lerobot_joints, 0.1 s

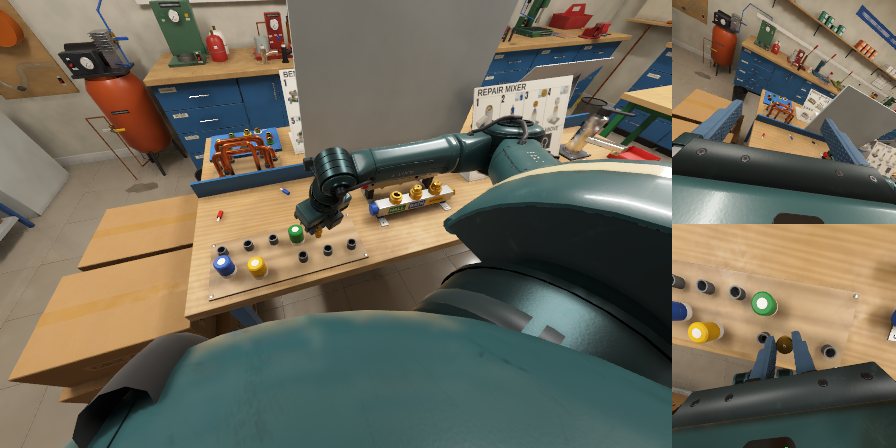R joints 68 60 -81 129 -122 80 65, 405 -207 101, 33 4 -94, 10 -100 -1, 23. L joints 69 45 -8 137 67 -96 -127, 406 194 509, 88 -42 -23, -36 -90 25, 110. Torso joints 483. Base. Head -35 50. Camera 93 -44 519, 53 -37 -76, -58 -82 0
{"right_j1.pos": 67.5, "right_j2.pos": 60.0, "right_j3.pos": -80.7, "right_j4.pos": 129.4, "right_j5.pos": -122.2, "right_j6.pos": 80.4, "right_j7.pos": 64.8, "right_grip.pos": 21, "left_j1.pos": 69.3, "left_j2.pos": 45.2, "left_j3.pos": -7.6, "left_j4.pos": 137.0, "left_j5.pos": 67.0, "left_j6.pos": -95.8, "left_j7.pos": -127.4, "left_grip.pos": 100, "t1.pos": 482.8, "forward.pos": 0.0, "left.pos": 0.0, "turn_left.pos": 0.0, "pan.pos": -35.2, "tilt.pos": 49.5}

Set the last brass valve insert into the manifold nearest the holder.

{"right_j1.pos": 67.1, "right_j2.pos": 68.8, "right_j3.pos": -78.3, "right_j4.pos": 130.1, "right_j5.pos": -119.4, "right_j6.pos": 78.8, "right_j7.pos": 63.9, "right_grip.pos": 0, "left_j1.pos": 69.3, "left_j2.pos": 45.2, "left_j3.pos": -7.5, "left_j4.pos": 137.0, "left_j5.pos": 67.0, "left_j6.pos": -95.8, "left_j7.pos": -127.4, "left_grip.pos": 100, "t1.pos": 482.8, "forward.pos": -0.1, "left.pos": 0.0, "turn_left.pos": 0.0, "pan.pos": -35.0, "tilt.pos": 49.4}
